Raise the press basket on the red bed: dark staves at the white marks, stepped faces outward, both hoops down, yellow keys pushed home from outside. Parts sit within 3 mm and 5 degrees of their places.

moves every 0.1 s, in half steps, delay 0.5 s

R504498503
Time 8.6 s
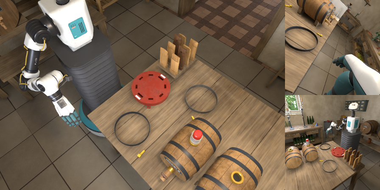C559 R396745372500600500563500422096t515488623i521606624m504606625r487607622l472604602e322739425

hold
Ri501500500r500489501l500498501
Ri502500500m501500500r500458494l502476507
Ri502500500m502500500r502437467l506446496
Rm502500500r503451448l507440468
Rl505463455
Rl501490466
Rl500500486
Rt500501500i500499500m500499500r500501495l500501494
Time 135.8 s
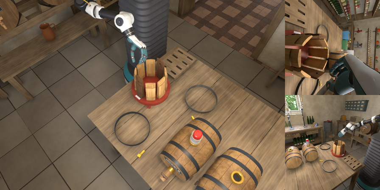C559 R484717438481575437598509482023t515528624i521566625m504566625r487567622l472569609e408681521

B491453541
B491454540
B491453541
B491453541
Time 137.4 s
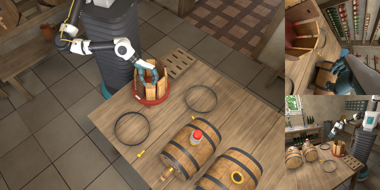C559 R500717399511575435596509526023t515528624i521566625m504566625r487567622l472569609e395681441

B495474523
B495477521
B495479518
B496482515
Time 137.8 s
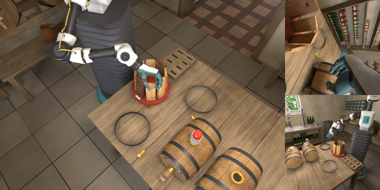C559 R505717393516575436593509535023t515528624i521566625m504566625r487567622l472569609e397681425

B497485513
B498488511
B498492507
B499495504
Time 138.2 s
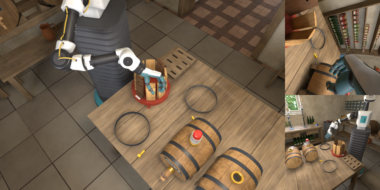C559 R508717388520575437591509540023t515528624i521566625m504566625r487567622l472569609e399681413

hold
hold
hold
R499514503504496504500
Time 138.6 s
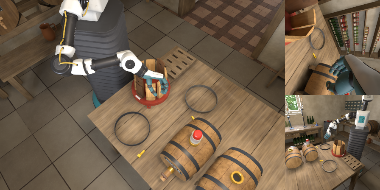C559 R511717385523575438589509545023t515528624i521566625m504566625r487567622l472569609e401681406

R495532503509492509500
R487554502514488515500
R482570504520484521500
R479580506523482524500
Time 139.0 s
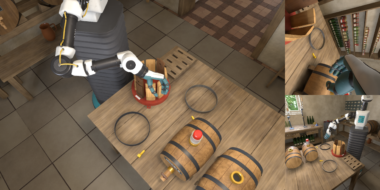C559 R512717385524575439589509545023t515528624i521566625m504566625r487567622l472569609e401681404

R476582505523480524500
R471582505523480524500
R465582506525478523500
R462580505526478521500
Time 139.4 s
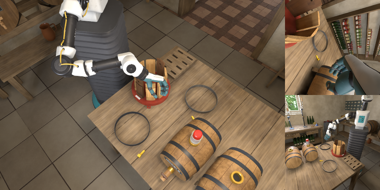C559 R511723385522579443586511550023t515528624i521566625m504566625r487567622l472569609e401682405

R460578504527478518500
R455580504528478520500
R453578504528478520500
R453578504527480518500
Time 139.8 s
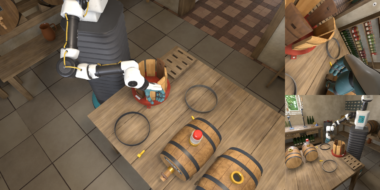C559 R506740386515590459576516562023t515528624i521566625m504566625r487567622l472569609e405689408

R453578505523480515500
R468570507516486510500
R483560506508492507500
R495546503
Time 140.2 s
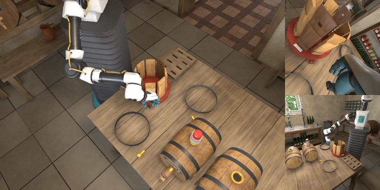C559 R497757388507597478564513576023t515528624i521566625m504566625r487567622l472569609e410695412

R497536504
R498518501
R499506503
hold
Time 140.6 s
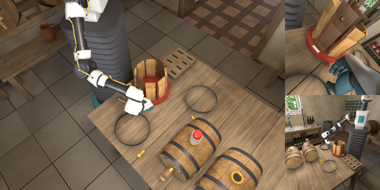C559 R489772389499600494553506585023t515528624i521566625m504566625r487567622l472569609e420700417

hold
hold
R496512500t500504500i500496500m500496500r500494500l500495500
R495526498502500499500
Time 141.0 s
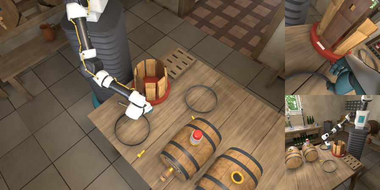C559 R488781389497600496551505586023t515528624i521566625m504566625r487567622l472569609e426703420

R496530500t500504500i500495500m500496500r500494499l500495500
R498522501t500503500i500495500m500496500r500494499l500495500
R499510503t500503500i500495500m500496500r500494500l500495500
R499502503t500503500i500495500m500495500l500494500
Rt500503500i500495500m500495500r500495500l500494500
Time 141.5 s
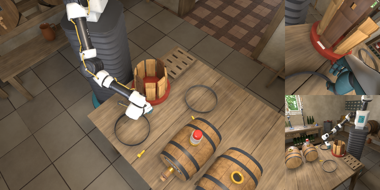C559 R488782389497600495552506586022t515529624i521565625m504565625r487565622l472567609e427703420

Rt500504500i500495500m500495500r500495500l501494500
Rt500504500i500494500m500495500
Rt500504500m500495500
Rt500504500i500499499
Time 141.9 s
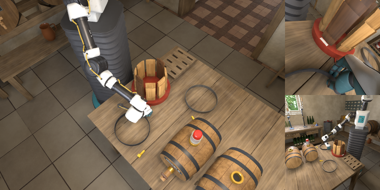C559 R487787388497600496552505586012t515533624i521559625m504560625r487558621l472561609e432703422

R496498502498500501500t501511496i499491496m500498498r500496500l500496500
R497494504491500504500t502523490i499485494m500496497
R498488505486500507500t504533483i498481491m501493496
R501480506479500512500i498483492m501494497
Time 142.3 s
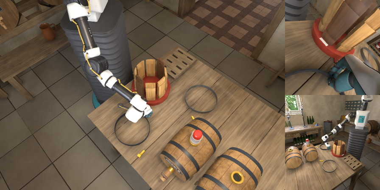C559 R488787389498600496552504586001t515538624i521554626m504553625r487551622l473553609e432703422

R504474507476500514500t503534483i496480491m500493497
R504474509472500516500t503533483
R503474510474500515500
R502476508476498514500
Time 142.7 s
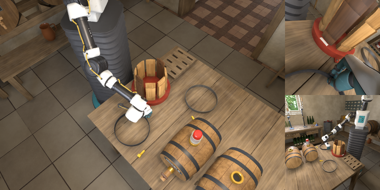C559 R487787388496600495552506585000t515538624i521551626m504551624r487548622l473550610e431704422

R502480504479498512500
R502486504487500509500m502492496r501496497
hold
R499494503496500502500
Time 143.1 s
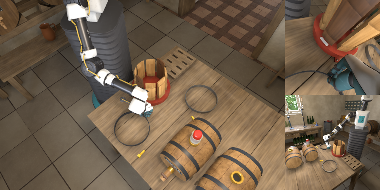C559 R487783389488597479550524583000t516539624i522551626m503550624r487547622l473549609e425707424

hold
Rr501499500
Rt504534483i497488495
Rt502530486
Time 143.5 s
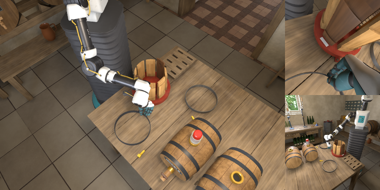C559 R488780389481593468547538579000t516539624i523551626m503551625r487547622l473549609e425710427

hold
Rt500529486i498485494m500492496
Rt499529486m500493497
R499494503496500502500t498529486i500486495
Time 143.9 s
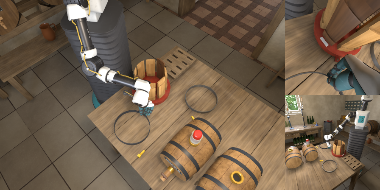C559 R488780389480592467547538579000t516538624i523551626m505551625r488546621l473549609e424710428

hold
hold
hold
Rt501529486
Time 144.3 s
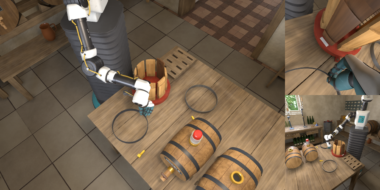C559 R488780389480592467547538579000t517540624i520554627m504551625r488545620l473549609e424710428

Ri499491497r500498499
hold
Rt500529486
R500492500t499529486
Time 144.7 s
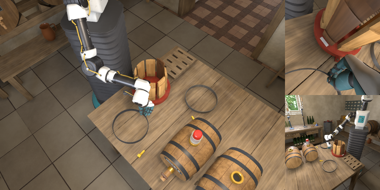C559 R488780389480592466547539579000t517540624i522554627m504552626r488545621l473549609e424710428

R500476496498502501500t498529486
R501456488497504499500
R503432479496506500500
R502414472495508498500
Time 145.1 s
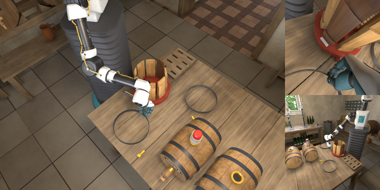C559 R487780389480592466547539579000t517539624i523554627m504552626r488545621l473549609e424710428

R502396468495510498500
R499392467496510500500
R500392469498510501500
R499392471498510501500
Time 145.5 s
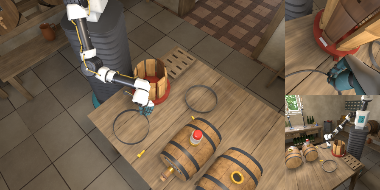C559 R488777388480592467549539578000t517539624i523554627m504552626r488545621l473549609e423709426

R499390471496510502500
R497390472495508503500
R496394473495508503500
R494404479495508503500
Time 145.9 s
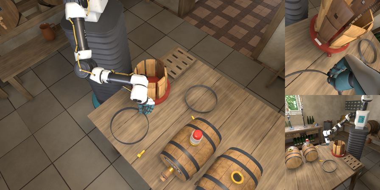C559 R488762383480592466553539575000t517539624i523554627m504552626r488545621l473549609e418701417

R494424483496508504500
R495442489
R496468497
R498486501496502502500
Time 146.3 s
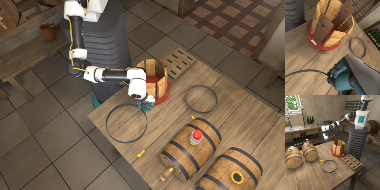C559 R488739376478592466558540571000t517539624i523554627m504552626r488545621l473549609e416688407

hold
hold
hold
hold
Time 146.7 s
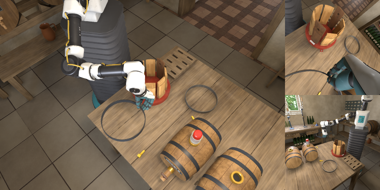C559 R487724371475591466561542567000t516540624i523554627m504552626r488546621l473549609e415679402

R497494504
hold
R497494504
hold
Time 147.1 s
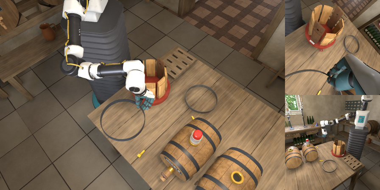C559 R487723371475590465562542566000t517540624i523554627m504552626r488546621l473549609e415678402

hold
B500501499
B502505497
R497494504 B505511493
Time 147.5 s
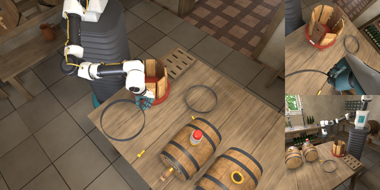C559 R487723371475590465562542566000t517540624i523554627m504552626r488546621l473549609e415678402

B507518489
B509523485
B512529481
B515535478
B517540475
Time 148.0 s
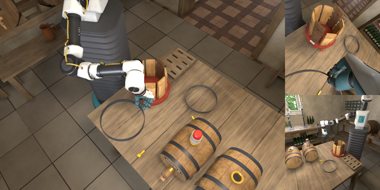C559 R486723371475591466562542566000t516540624i523554627m504553626r488546621l473549609e414678402

B519544471
B521549468
B522554465
B524558463
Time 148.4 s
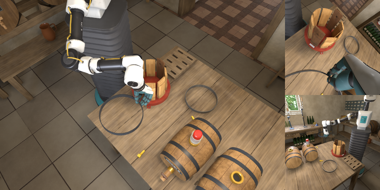C559 R485723378473590467565542563000t516540624i523554627m504552626r488546621l473549609e415678411

B526561460
B528563459
B529566457
B530568456
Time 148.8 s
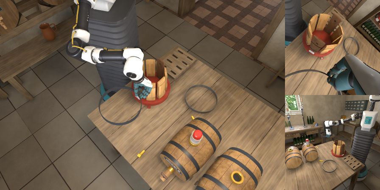C559 R485723388471590469570542558000t516540624i523554627m504553626r488546621l473549609e417678428

B530568456
B530569455
B531570454
B531570454
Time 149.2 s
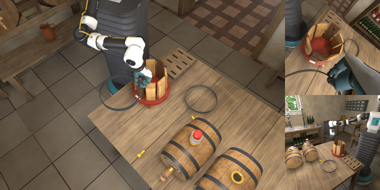C559 R485723405468590472576542550000t516540624i523554627m504553626r488546621l473549609e422678451

B530569455
B529567456
B529566457
B528564458
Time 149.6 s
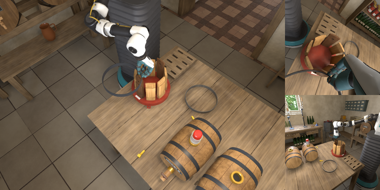C559 R489723424464590477582542538000t516540624i523554627m504553626r488546621l473549609e432678476

B527562460
B526559462
B523554465
B522551466
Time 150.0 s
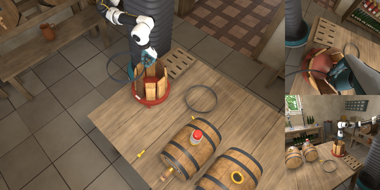C559 R494723442461590482586543527000t517540624i523554627m504553626r488546621l473549609e445678501

B519546470
B518542473
B515537476
B513531480
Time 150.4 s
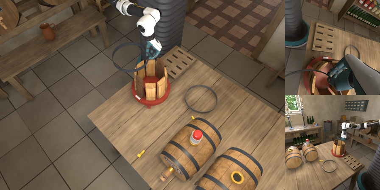C559 R501723456459590487589542517000t517540624i523554627m504552626r488545621l473549609e459678521

B510526483
B508519487
B505513491
B503508495
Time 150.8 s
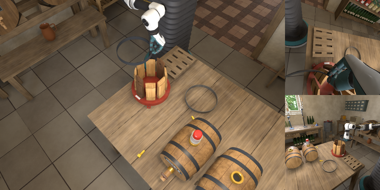C559 R507723466458590490590542509000t516540624i523554627m504553626r488545621l473549609e471678536

B502503498
B504502498
B509503496
B514506493
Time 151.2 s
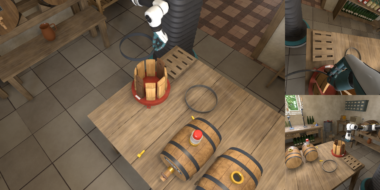C559 R511723472458590492590543505000t517540624i523554627m504553626r488545621l473549609e478678543

B519508491
B524510488
R507496501501500502500 B529512486
B533514484
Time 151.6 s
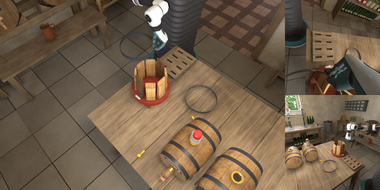C559 R510723472458591493591542504000t516540624i523554627m504553626r488546621l473549609e480678544

R500496500 B537515482
B540516479
B543517478
B546519477
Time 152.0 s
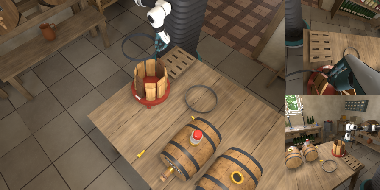C559 R514723469458590494591542502000t516540624i523554627m504553626r488545621l473549609e485678542

B549520476
B552521474
B554521473
B554521473
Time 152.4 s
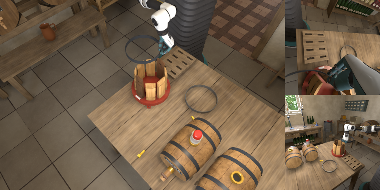C559 R519723463458591497591542497000t516540624i523554627m504553626r488545621l473549609e494678538

B555522473
B555522473
B553521473
B553521473
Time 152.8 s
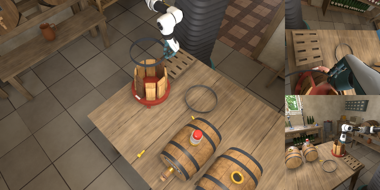C559 R526723454458591500590542490000t517540624i523554627m504553626r488545621l473549609e506678531

B552521474
B551521475
B548519476
B546518477
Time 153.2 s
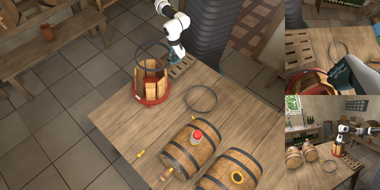C559 R533723443458591503589542483000t516540624i523554627m504553626r488545621l473549609e519678522

B542517479
B539516480
B535515482
B531513484
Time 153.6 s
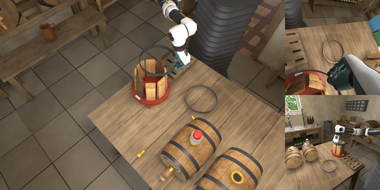C559 R538723435458591506588542477000t516540624i523554627m504553626r488546621l473549609e530678513

B527511487
B523509489
B517507492
B512505494
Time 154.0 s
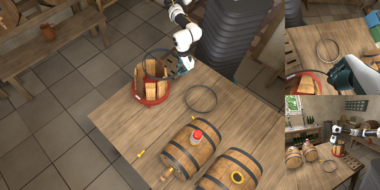C559 R542723426459591509586542472000t516540624i523554627m504553626r488546621l473549609e539677505

B507503496
hold
hold
hold
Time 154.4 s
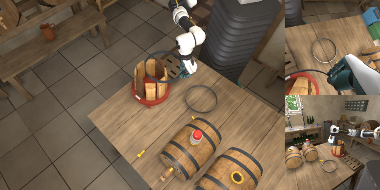C559 R545723420459591510585542468000t516540624i523554627m504553626r488546621l473549609e545677499

hold
hold
hold
hold
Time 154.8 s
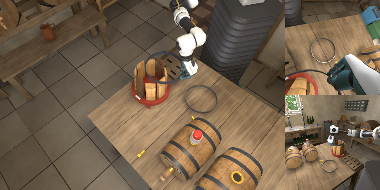C559 R545723419459591511585542467000t516540624i523554627m504553626r488546621l473549609e546677498

hold
hold
B499499499
B495497497
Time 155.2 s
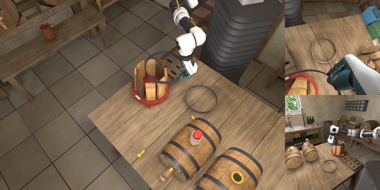C559 R545723419459591511585542467000t516540624i523554627m504553626r488546621l473549609e547678497

B491494494
B491495494
R499494507
hold
hold
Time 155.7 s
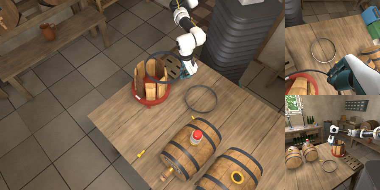C559 R545723419459591511585542467000t516540624i523554627m504553626r488546621l473549609e546678498

hold
hold
hold
hold
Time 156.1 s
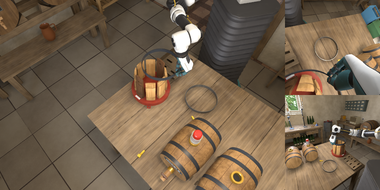C559 R540723424460591511584542466000t516540624i523554627m504553626r488545621l473549609e544677502

hold
hold
hold
R485488505500498500500
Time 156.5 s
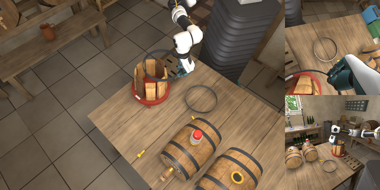C559 R542723423459591511584542466000t516540624i523554627m504553626r488546621l473549609e544678501

R462482512501496497500
R434474524501492497500
R427476528502490499500
R445498523
